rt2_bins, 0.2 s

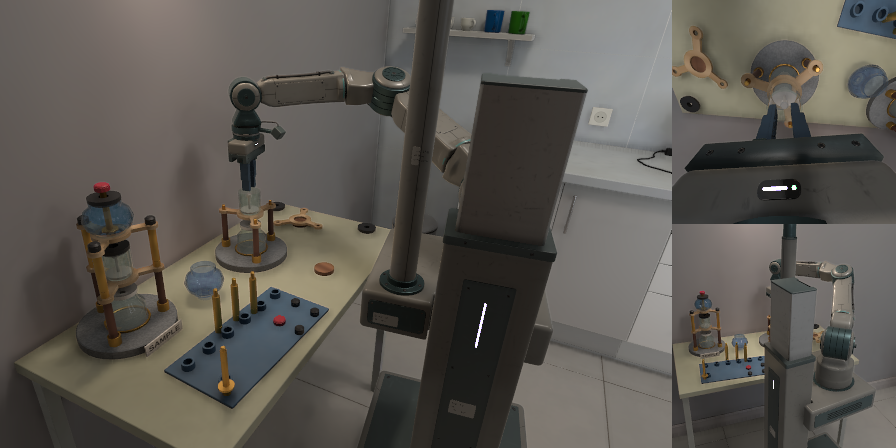R 118 584 206, 0 0 -100, -100 -4 0, 19. Base. Camera -848 70 622, 86 25 -44, 30 -95 4

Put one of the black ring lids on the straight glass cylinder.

0 145 124 141 128 128 128 118 128 128 128
